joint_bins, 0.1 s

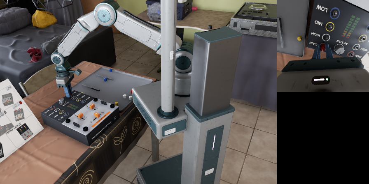R joints -54 55 3 80 -3 46 0, 402 504 96, 0 0 -100, -85 53 0, 16. Torso joints 548. Base. Camera -800 528 842, 78 -28 -56, -37 -93 -6

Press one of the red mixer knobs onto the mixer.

128 129 128 128 128 127 128 1 128 128 128 128
